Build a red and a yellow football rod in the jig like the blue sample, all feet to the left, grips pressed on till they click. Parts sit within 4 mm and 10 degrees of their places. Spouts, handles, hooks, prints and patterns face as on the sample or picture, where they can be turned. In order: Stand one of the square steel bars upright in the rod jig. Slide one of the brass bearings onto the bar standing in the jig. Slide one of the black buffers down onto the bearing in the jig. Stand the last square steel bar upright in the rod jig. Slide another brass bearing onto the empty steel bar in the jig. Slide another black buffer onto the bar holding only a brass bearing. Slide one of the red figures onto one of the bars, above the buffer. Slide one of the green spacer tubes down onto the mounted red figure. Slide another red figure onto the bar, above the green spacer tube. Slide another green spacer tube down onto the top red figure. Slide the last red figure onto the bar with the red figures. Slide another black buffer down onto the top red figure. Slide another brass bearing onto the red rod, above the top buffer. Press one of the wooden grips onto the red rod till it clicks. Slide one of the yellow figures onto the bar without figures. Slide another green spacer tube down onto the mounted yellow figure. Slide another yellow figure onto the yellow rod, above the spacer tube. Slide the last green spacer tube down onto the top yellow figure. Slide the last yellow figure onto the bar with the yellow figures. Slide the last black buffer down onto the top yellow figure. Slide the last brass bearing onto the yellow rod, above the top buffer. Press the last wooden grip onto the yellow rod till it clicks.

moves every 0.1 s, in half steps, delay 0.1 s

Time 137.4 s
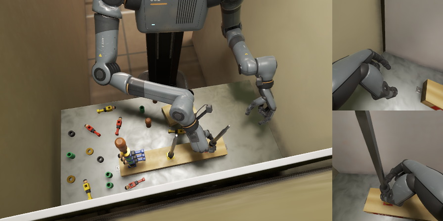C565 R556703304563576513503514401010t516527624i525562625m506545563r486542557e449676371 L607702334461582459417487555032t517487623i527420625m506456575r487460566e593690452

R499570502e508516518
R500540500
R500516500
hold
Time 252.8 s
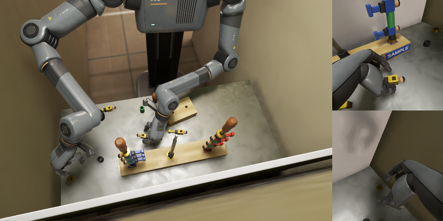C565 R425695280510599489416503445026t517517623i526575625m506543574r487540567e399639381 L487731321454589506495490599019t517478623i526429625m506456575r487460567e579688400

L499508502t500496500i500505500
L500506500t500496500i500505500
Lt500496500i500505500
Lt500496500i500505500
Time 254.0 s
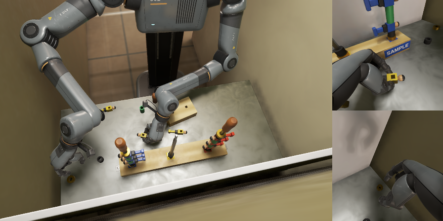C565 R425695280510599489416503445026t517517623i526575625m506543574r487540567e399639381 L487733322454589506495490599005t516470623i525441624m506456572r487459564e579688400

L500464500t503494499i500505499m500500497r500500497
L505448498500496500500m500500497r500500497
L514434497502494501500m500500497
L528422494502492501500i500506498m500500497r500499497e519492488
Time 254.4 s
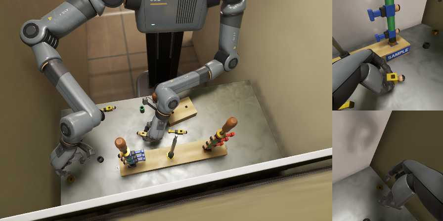C565 R425695280510599489416503445026t517517623i526575625m506543574r487540567e399639381 L487726321454589506494490599006t517470623i525440625m506456568r487459561e580688400

L540416490500492500500e527488487
L547414488499494502500t501493498i499508497m500499498e530486488
L552414486t501491498i499509497m500499498r500499499
L554416486500498500500t501489497i499511496
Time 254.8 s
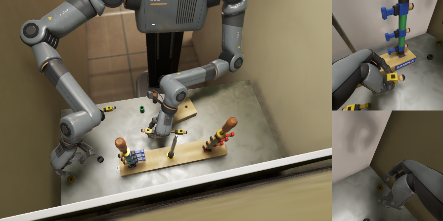C565 R425695280510599489416503445026t517517623i526575625m506543574r487540567e399639381 L495709319453588504488490599006t517471623i525440625m506456565r487458558e585686397

L556418487t502488496i499512495r500499499
L554416486501500503500t503486496i499513495
L552414486501502503500t503488497i499511496m500500499
L551414485t503493499i499506498
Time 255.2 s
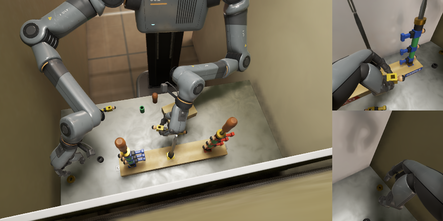C565 R425695280510599489416503445026t517517623i526575625m506543574r487540567e399639381 L507690316452587503487489599006t516470623i525441624m506455564r486457557e591682395

L549414484499498502500t503495499i500505498e520472471
L548416480499492502500t503494499m500500501
L546416475500488500500
L543416471501484498500
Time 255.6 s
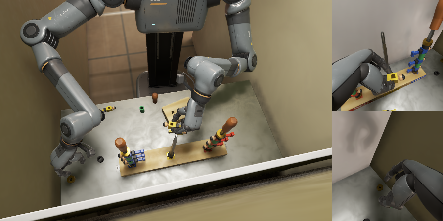C565 R425695280510599489416503445026t517517623i526575625m506543574r487540567e399639381 L518672313450587502486489598007t517471623i525440624m506455563r486457557e595677389

L541416466501480498500
L536418462501474496500
L530420460501472496500
L513436464500474496500
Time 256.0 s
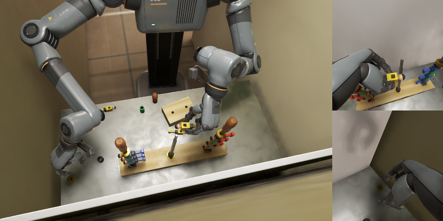C565 R425695280510599489416503445026t517517623i526575625m506543574r487540567e399639381 L527654305452588496471489595007t517471624i525440624m506455564r486457557e593669379

L497456469499480497500
L494478483498488499500
L498492495500496500500
hold
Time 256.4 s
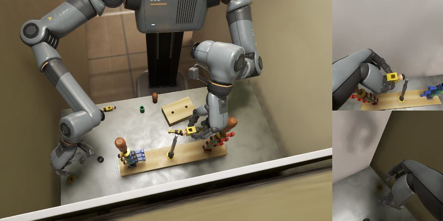C565 R425695280510599489416503445026t517517623i526575625m506543574r487540567e399639381 L528644299455588489457490590007t517471624i525440624m506455564r486457557e589661372

hold
L469502497500502500500
L442504491500506500500
L448504491
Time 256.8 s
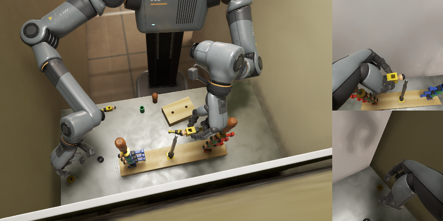C565 R425695280510599489416503445026t517517623i526575625m506543574r487540567e399639381 L526644298455588489457489590007t517471624i525440624m506455564r486457557e588661371

L474506496
L494512500
L501518503
L502528501500502500500e513510511
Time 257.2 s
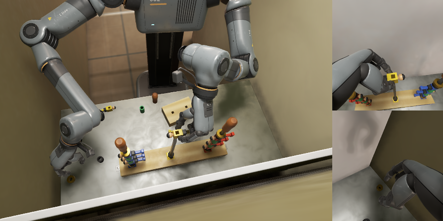C565 R425695280510599489416503445026t517517623i526575625m506543574r487540567e399639381 L519646297455589490459489591007t517471624i525440624m506455564r486457557e584660369

L500538500
L500548500t500494498r500500501
L500558500
L500574500
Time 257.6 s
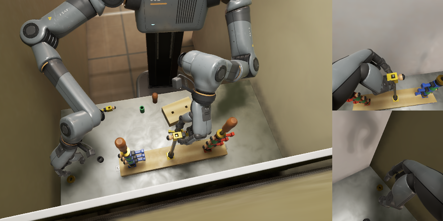C565 R425695280510599489416503445026t517517623i526575625m506543574r487540567e399639381 L519654297455589490460489591007t517471623i525440624m506455564r486457557e586664372

L502590501
L499598502
L499598502e516532536
L500596500e515528534
